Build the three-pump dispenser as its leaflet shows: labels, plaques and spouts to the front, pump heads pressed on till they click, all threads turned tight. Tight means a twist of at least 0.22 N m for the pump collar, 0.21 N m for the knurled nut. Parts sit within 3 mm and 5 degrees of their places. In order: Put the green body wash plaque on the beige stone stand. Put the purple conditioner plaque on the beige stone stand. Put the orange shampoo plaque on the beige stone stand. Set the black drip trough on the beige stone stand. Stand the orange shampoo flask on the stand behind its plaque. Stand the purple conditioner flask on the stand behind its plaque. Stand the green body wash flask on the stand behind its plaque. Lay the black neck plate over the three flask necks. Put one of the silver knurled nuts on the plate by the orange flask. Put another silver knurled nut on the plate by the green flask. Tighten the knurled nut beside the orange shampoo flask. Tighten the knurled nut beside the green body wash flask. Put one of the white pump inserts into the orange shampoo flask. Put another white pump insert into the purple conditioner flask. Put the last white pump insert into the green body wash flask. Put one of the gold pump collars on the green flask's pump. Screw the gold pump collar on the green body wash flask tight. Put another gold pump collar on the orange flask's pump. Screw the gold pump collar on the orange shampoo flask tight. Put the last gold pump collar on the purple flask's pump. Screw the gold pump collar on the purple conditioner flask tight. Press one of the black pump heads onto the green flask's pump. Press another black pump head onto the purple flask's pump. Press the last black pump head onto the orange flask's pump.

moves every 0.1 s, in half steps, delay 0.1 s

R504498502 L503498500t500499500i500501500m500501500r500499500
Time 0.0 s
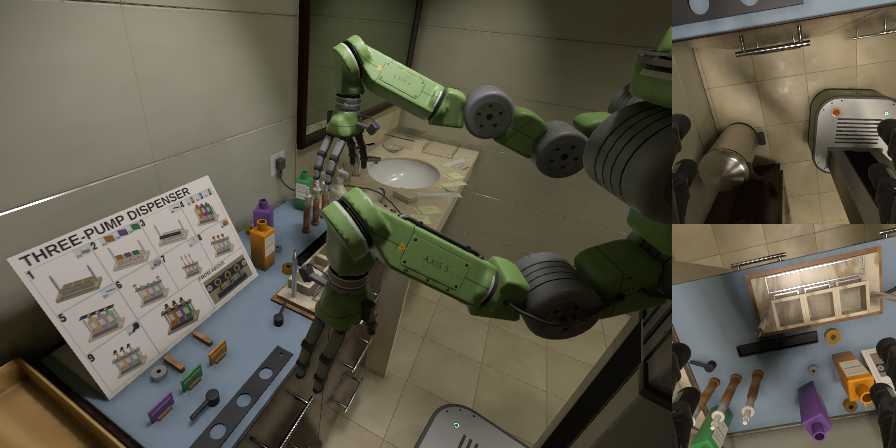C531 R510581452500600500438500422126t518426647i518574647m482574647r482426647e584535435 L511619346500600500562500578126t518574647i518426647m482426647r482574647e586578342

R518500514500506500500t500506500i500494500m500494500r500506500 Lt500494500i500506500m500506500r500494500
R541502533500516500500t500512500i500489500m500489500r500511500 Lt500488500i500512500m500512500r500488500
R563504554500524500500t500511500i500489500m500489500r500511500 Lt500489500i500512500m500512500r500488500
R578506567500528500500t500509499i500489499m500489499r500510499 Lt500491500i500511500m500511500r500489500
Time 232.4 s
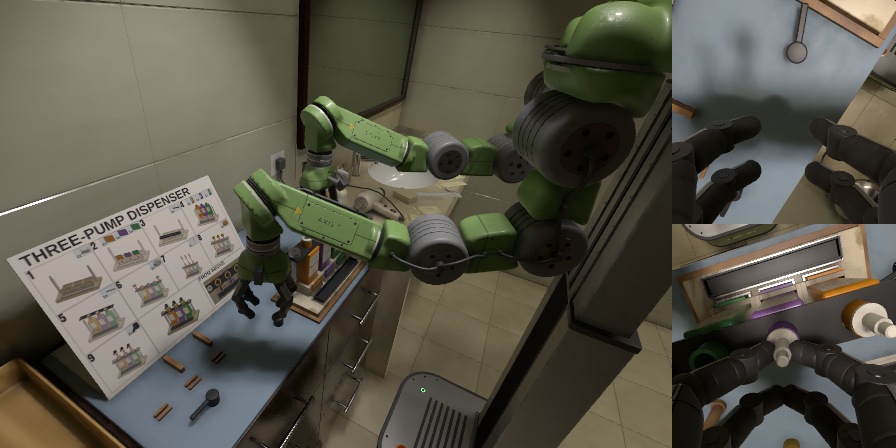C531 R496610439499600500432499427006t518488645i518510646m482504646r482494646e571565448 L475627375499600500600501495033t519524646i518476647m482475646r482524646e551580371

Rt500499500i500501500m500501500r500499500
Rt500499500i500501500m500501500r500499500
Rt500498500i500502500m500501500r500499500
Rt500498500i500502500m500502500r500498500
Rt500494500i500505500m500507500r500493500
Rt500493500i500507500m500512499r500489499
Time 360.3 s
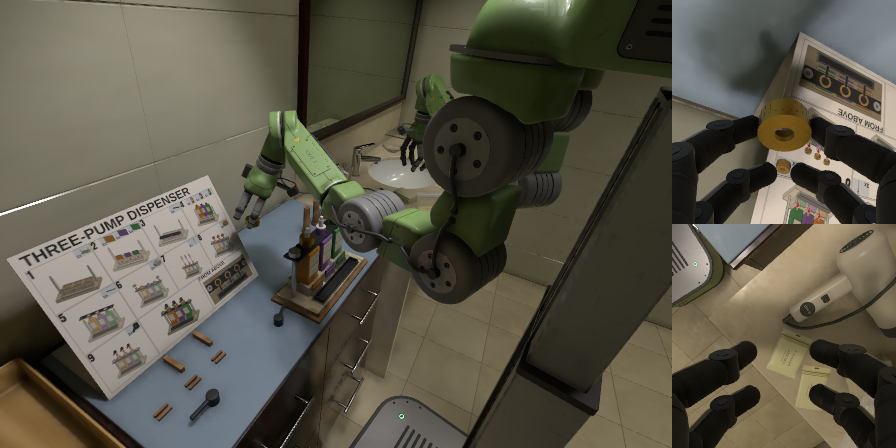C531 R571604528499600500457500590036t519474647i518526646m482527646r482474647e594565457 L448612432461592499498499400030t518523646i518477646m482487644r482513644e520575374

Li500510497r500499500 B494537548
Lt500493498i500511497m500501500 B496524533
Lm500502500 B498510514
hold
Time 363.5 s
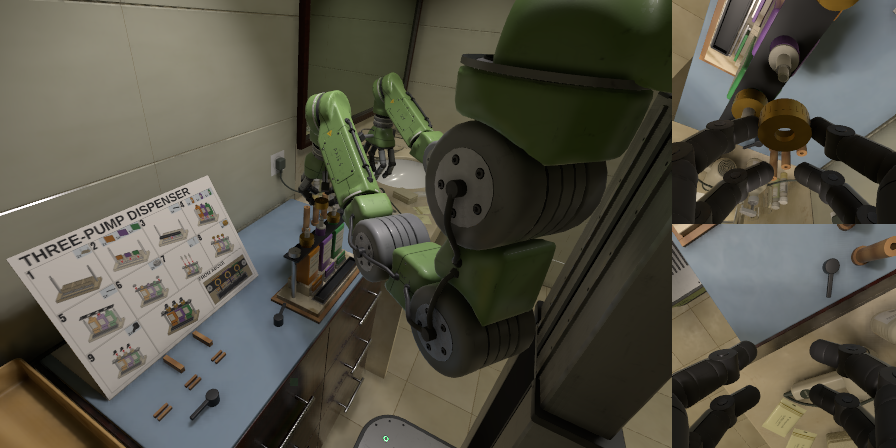C531 R540603507499600500444500583036t519474647i518526646m482527646r482474647e574566442 L499598446499592538400500497030t518523646i518477646m482487644r482514644e528573358

Lt500493498i500510498m500497501r500503501
Lt500495498i500507498m500494502r500506502
Lt500496499i500506499m500494502r500506502
L499498496r500505501
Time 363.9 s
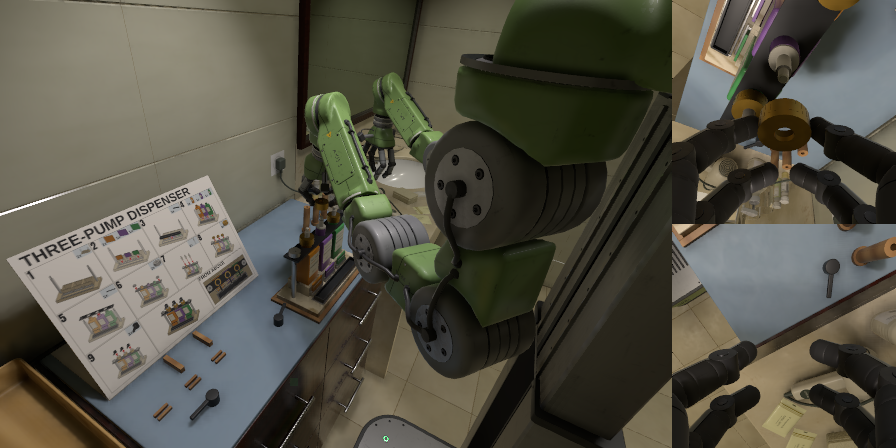C531 R540603507499600500444500583036t519474647i518526646m482527646r482474647e574566442 L499598446499592539400500497030t518523647i518477647m482488644r482513644e528573357

L497498497t500495499i500507498r500502501
Lt500494498i500509497m500501499r500499499
Lt500493498i500510497m500502499r500497499
hold
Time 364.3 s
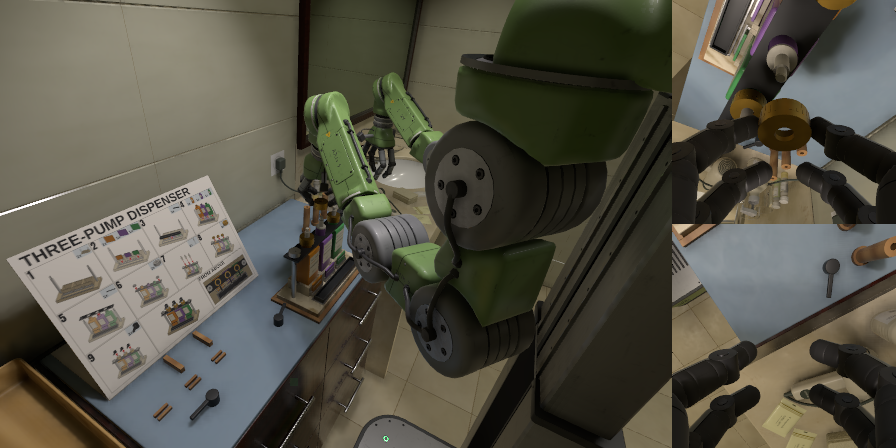C531 R540603507499600500444500583036t519474647i518526646m482527646r482474647e574566442 L499598446499592539400500497031t518523647i518477647m482484645r482517645e527573358

L502500496501502501500i500510497m500503500r500497500
L504502483
L508504461499500501500m500501500r500499500e508514476
L508508458496500501500i500509498m500499500r500501500e510514475
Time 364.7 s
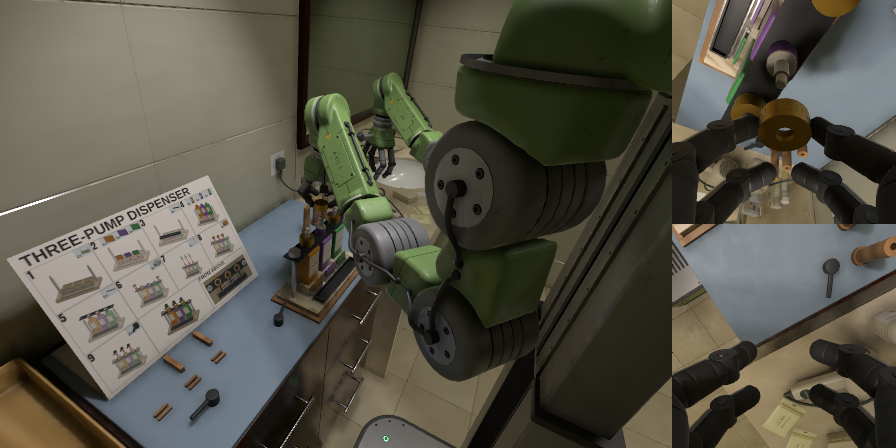C531 R540603507499600500444500583036t519474647i518526646m482527646r482474647e574566442 L499599444498592539400499497030t518523647i518477646m482487644r482513644e528574356

L504516475t500494498e506512486
Re499498501 L502520493t500495499i500507499m500497501r500503501e502512496
L501520499i500507498r500503501
L501520499
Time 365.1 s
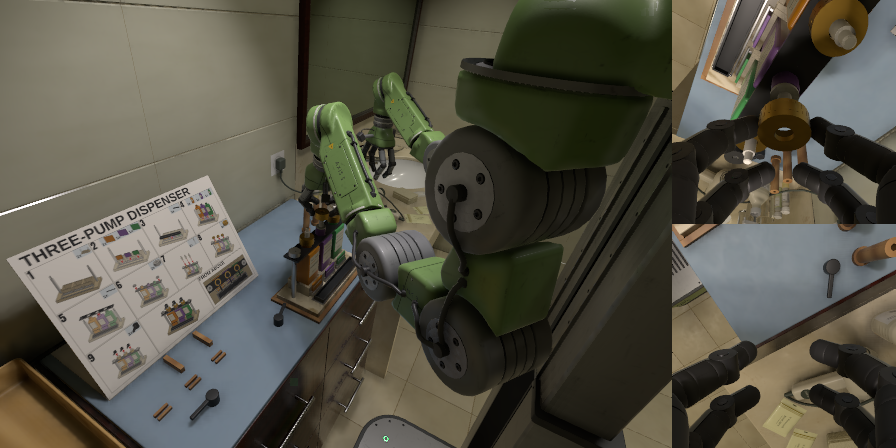C531 R540603507499600500444500583036t519474647i518526646m482527646r482474647e574566442 L500602440498593537400499497031t518523647i518476647m482486645r482515645e529577352

L500524497
L502520496i500506498m500499500
hold
L502502496
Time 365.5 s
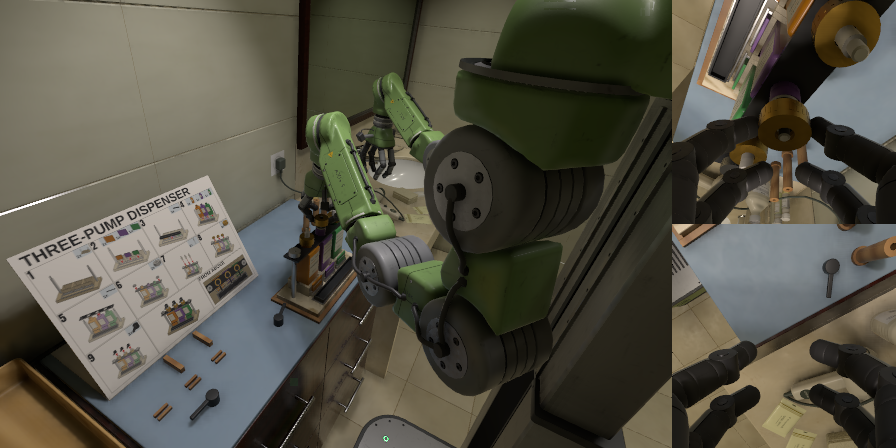C531 R540603507499600500444500583036t519474647i518526646m482527646r482474647e574565442 L500607440498593537400499497031t518523647i518477647m482484645r482517645e530579352

Li500507498
hold
Li500508498m500501500
L500500497
L500502497
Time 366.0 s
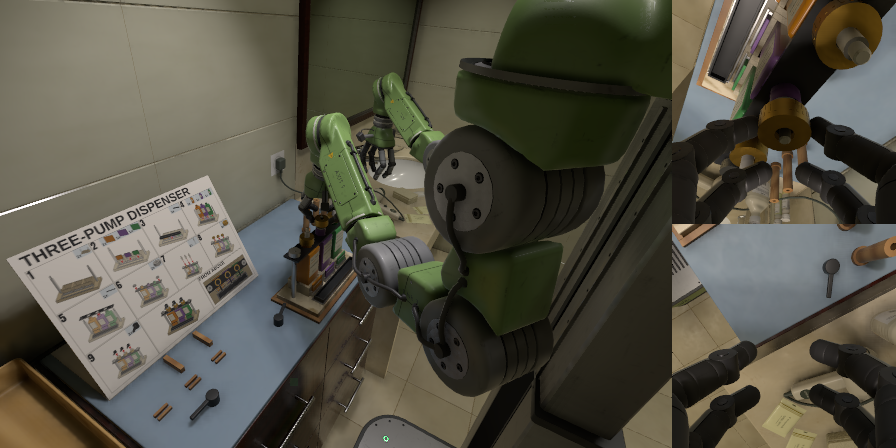C531 R540603507499600500444500583036t519474647i518526646m482527646r482474647e574565442 L500607440498593537400499497031t518523647i518476647m482484645r482517645e530579351

L500502497
L500504497
L501506499
hold
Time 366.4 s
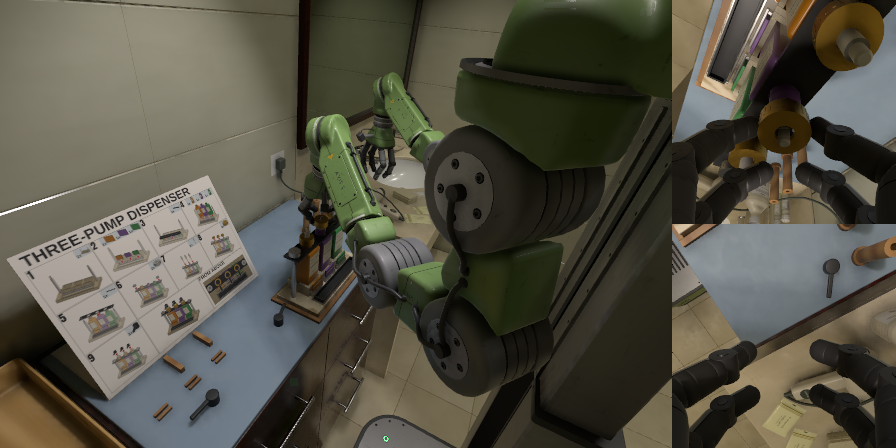C531 R540603507499600500444500583036t519474647i518526646m482527646r482474647e574565442 L500608440498593537400499497031t518523647i518477646m482485645r482517645e530580351

Lr500499499
Li500506498m500499500r500501500
hold
L502498496r500501500
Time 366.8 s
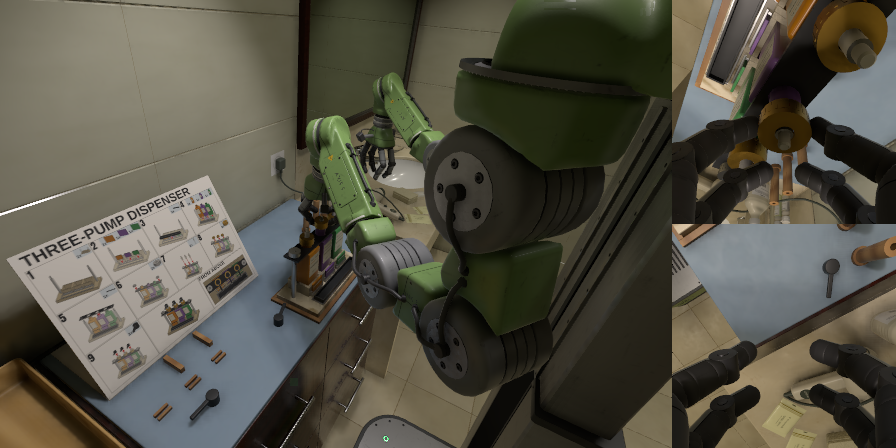C531 R540603507499600500444500583036t519474647i518526646m482527646r482474647e574565442 L500609440498593537400499497031t518523647i518477646m482485645r482516645e530580351

L502502496t500495498i500508498m500501500r500499500
L500508497501500501500t500494498i500509498r500498499
L500510497m500502499r500497499
L500510497t500493498i500510497m500503499
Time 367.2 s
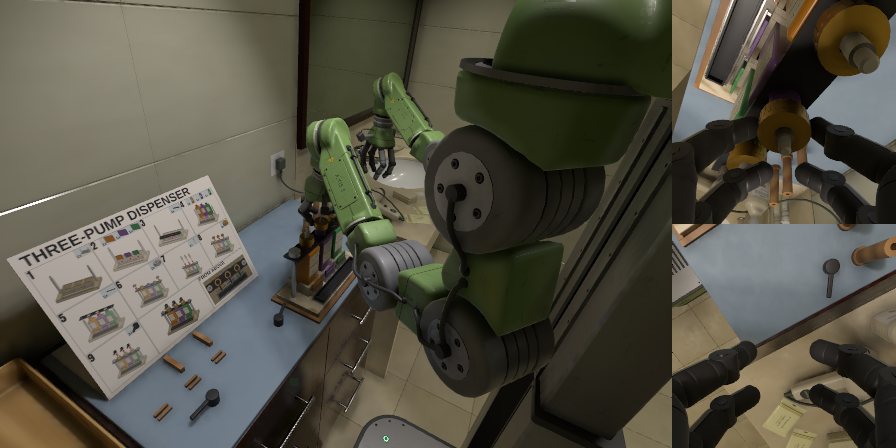C531 R540603507499600500444500583036t519474647i518526646m482527646r482474647e574565442 L500610440498593538400499497030t518523647i518477646m482485645r482516645e530581351

L502508496m500502499
L502508496i500511497m500502499r500498499
L502510496t500491497i500512497m500503499r500496499
Lt500489496i500515496m500505498r500494498
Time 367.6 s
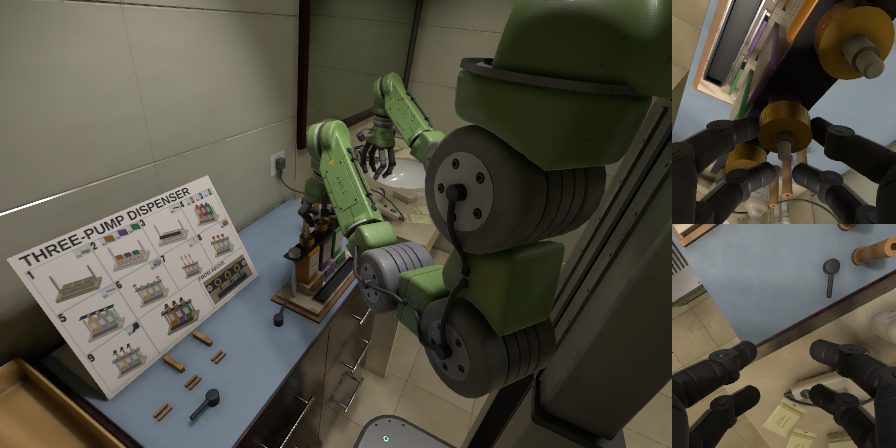C531 R540603507499600500444500583036t519474647i518526646m482527646r482474647e574565442 L500611440497593538400498497030t518523647i518477646m482487644r482514644e530581351

Lt500487496i500517495m500507498r500493498
Lt500486495i500519494m500507497r500493497
Lt500485495i500521493m500507497r500494497
L502506496t500493498i500511497m500502499r500499499
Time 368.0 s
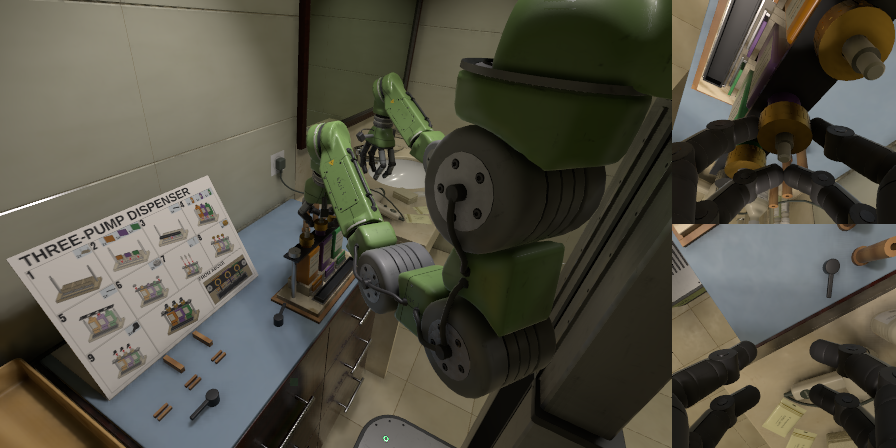C531 R540603507499600500444500583036t519474647i518526646m482527646r482474647e574565442 L500611440497593538400498497030t518523646i518477646m482494641r482507641e530581351

L502502496t500501500i500500501m500498501r500502501
L500500497i500499500m500497501r500503501
Lt500501500i500498500m500496501r500503501
L500484497t500502500i500498500m500496501r500504501
L503456497t500503500i500498500m500496501r500504501
L503434497t500508500i500492500m500484502r500516502
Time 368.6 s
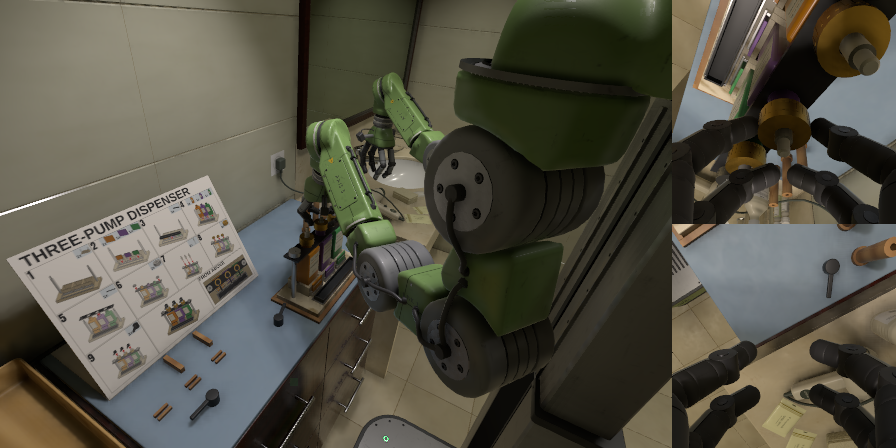C531 R540603507499600500444500583036t519474647i518526646m482527646r482474647e574565442 L500610440498593537400499497034t518525646i518475646m482490643r482510642e530581351

L500428497i500492500m500482503r500517503
L500444497t501504500i500495500m500484503r500515503
L500474497i500499500m500490502r500509502
Lr500505501
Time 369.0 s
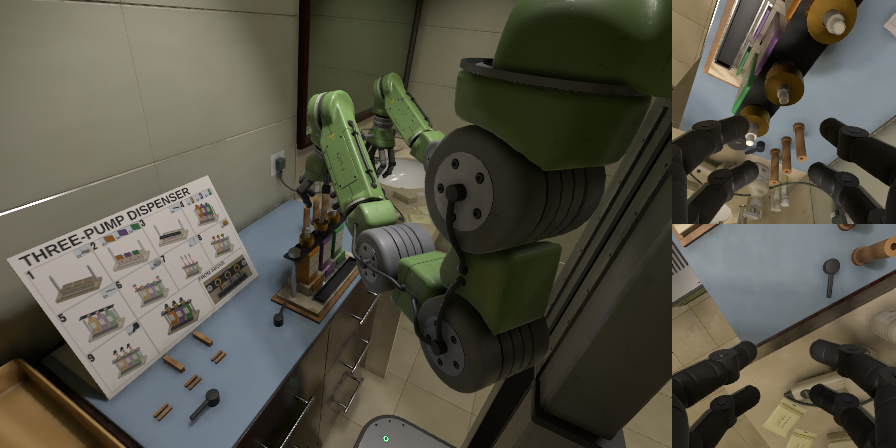C531 R540603507499600500444500583036t519474647i518526646m482527646r482474647e574565442 L500596440498593538400498497049t518532646i518468646m482472646r482528646e529574353

hold
hold
L502500496496470490500t500495500i500505500m500505500r500495500
L502502493494440478500m500505500r500495500
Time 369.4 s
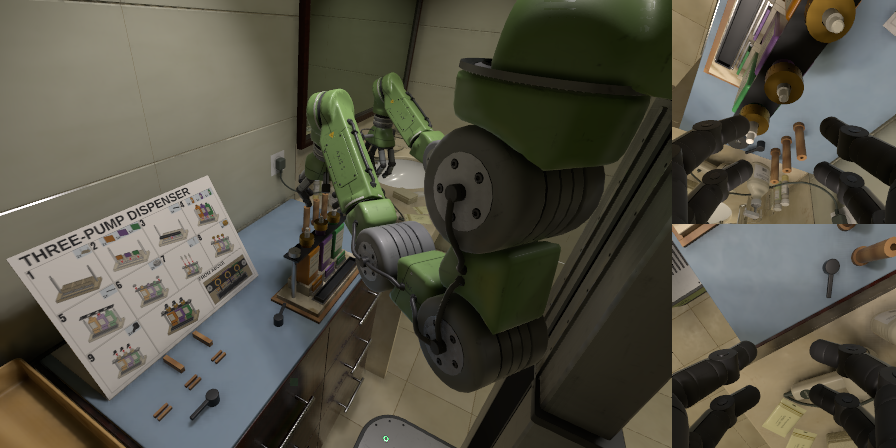C531 R540603507499600500444500583036t519474647i518526646m482527646r482474647e574565442 L500596440498593537400499495048t519532646i518468646m482469647r482531646e529574354

L502504493493428474500m500505500e500484506
L502506493494426473500t500499500i500501500m500501500r500499500e498490510
L500506494493424474500t500495499i500508498m500508498r500492498
Re499498501 L500506494493422474500t500498500i500502500m500501500r500499500e495492513
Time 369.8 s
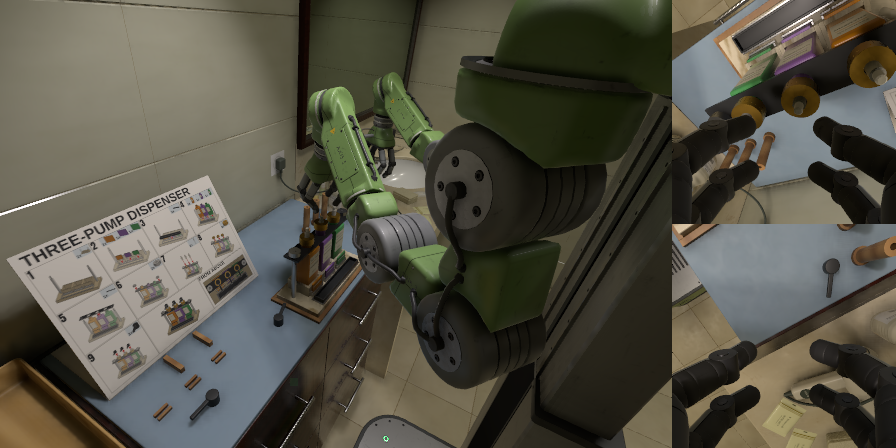C531 R540603507499600500444500583036t519474647i518526646m482527646r482474647e574565442 L500597439497595531419516444039t519528646i518472646m482474646r482526646e529571355

L502504493493422477500t500496499i500505499m500506499r500495499
L502504493494422478500t500490497i500513496m500513496r500487496e498490510
L502502493492422480500t500500501i500499501m500498501r500502501e498490510
L502504493492422480500
